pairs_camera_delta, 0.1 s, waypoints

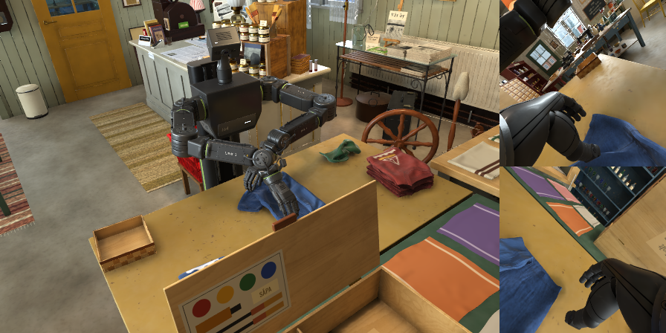R 129 155 1273, 8 85 52, 61 37 -70, 49, tips 13 8 104, 18 70 106, 3 70 105, -10 71 102, -23 72 92. L 14 72 1455, -9 91 40, 76 -20 62, 49, tips 13 -8 105, 18 -70 105, 3 -71 106, -10 -71 102, -23 -72 92. Base. Camera 888, -8 -85 -52

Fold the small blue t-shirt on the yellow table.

R: position x=+11 y=+4 z=+3 rotation rx=-0.2 ry=+1.3 rz=+0.9 grip=+1 thumb thumb_x=+0 thumb_y=+0 thumb_z=+0 index index_x=+0 index_y=+0 index_z=+0 middle middle_x=+0 middle_y=+0 middle_z=+0 ring ring_x=+0 ring_y=+0 ring_z=+0 little little_x=+0 little_y=+0 little_z=+0 | L: position x=-12 y=+4 z=-7 rotation rx=-1.7 ry=-0.7 rz=+1.4 grip=+1 thumb thumb_x=+0 thumb_y=+0 thumb_z=+0 index index_x=+0 index_y=+0 index_z=+0 middle middle_x=+0 middle_y=+0 middle_z=+0 ring ring_x=+0 ring_y=+0 ring_z=+0 | base forward=+0 left=+0 turn_left=+0.0
